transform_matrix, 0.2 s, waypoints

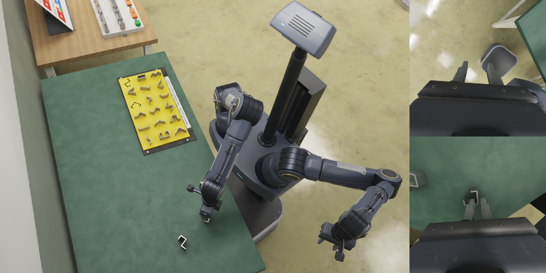R 390 110 56, 0 0 -100, -83 -55 0, 13. L 152 501 197, 0 0 -100, 48 -88 0, 45. Base. Camera 789 483 1457, -36 -41 -84, -80 60 6
right matrix: 0.551 -0.834 0.000 0.390 -0.834 -0.551 -0.004 0.110 0.003 0.002 -1.000 0.056; gripper: 0.013
left matrix: 0.877 0.480 -0.002 0.152 0.480 -0.877 -0.005 0.501 -0.004 0.003 -1.000 0.197; gripper: 0.045
base: 0.000 0.000 0.000

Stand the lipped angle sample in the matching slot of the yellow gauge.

right matrix: 0.551 -0.834 0.000 0.391 -0.834 -0.551 -0.005 0.109 0.004 0.003 -1.000 0.043
